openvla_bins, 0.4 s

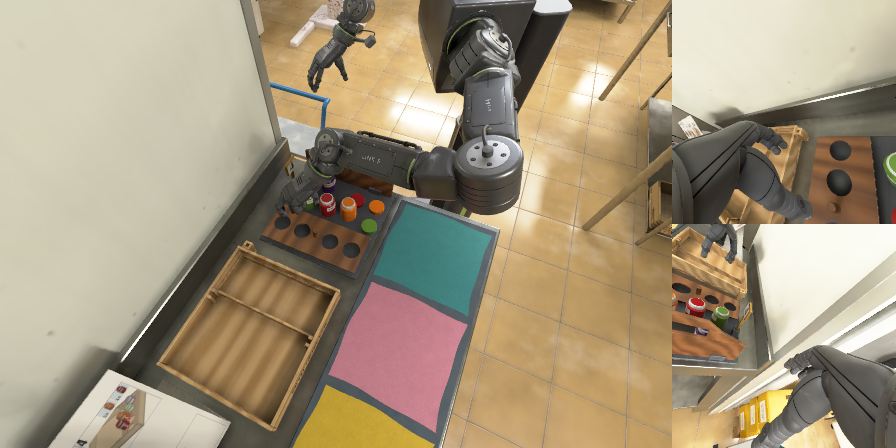R -17 -405 996, 3 52 85, -90 39 -20, 81, tips 13 -10 103, 18 89 104, 3 90 105, -11 90 102, -24 88 86. L -87 -44 833, 3 52 85, 94 -31 15, 67, tips 13 1 105, 20 -79 106, 5 -79 106, -8 -34 56, -18 -33 50. Base. Camera 857, -3 -52 -85

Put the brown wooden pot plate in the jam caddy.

128 128 128 128 128 128 255 128 128 128 128 128 128 128 128 128 128 128 128 128 128 128 142 138 146 128 129 129 179 128 123 128 128 133 128 128 132 128 128 128 128 128 128 128 128 128 128
